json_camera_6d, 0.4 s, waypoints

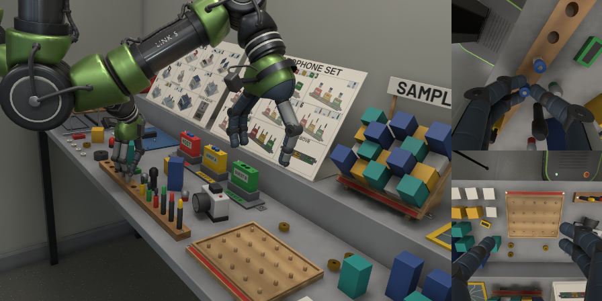R 59 -6 666, -8 93 36, -68 -31 66, 83, tips 0 -50 145, 12 50 147, -12 50 147. L -258 49 1062, -10 94 32, 45 -25 86, 3, tips 0 11 145, 12 -9 146, -12 -9 146. Base. Camera 501, 8 -93 -36
{"right": {"position": [0.059, -0.006, 0.666], "rotation": [-0.728, 0.190, -0.659, -0.681, -0.312, 0.662], "gripper": 0.083, "thumb": [0.000, -0.050, 0.145], "index": [0.012, 0.050, 0.147], "middle": [-0.012, 0.050, 0.147]}, "left": {"position": [-0.258, 0.049, 1.062], "rotation": [-0.890, -0.227, 0.395, 0.445, -0.248, 0.861], "gripper": 0.003, "thumb": [0.000, 0.011, 0.145], "index": [0.012, -0.009, 0.146], "middle": [-0.012, -0.009, 0.146]}, "base": [0.000, 0.000, 0.000]}

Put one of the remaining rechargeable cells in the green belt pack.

{"right": {"position": [0.059, -0.006, 0.666], "rotation": [-0.728, 0.191, -0.659, -0.681, -0.312, 0.662], "gripper": 0.083, "thumb": [0.000, -0.050, 0.145], "index": [0.012, 0.050, 0.147], "middle": [-0.012, 0.050, 0.147]}, "left": {"position": [-0.253, 0.017, 1.049], "rotation": [-0.890, -0.227, 0.395, 0.445, -0.248, 0.860], "gripper": 0.000, "thumb": [0.000, 0.007, 0.143], "index": [0.012, -0.004, 0.144], "middle": [-0.012, -0.005, 0.144]}, "base": [0.000, 0.000, 0.000]}
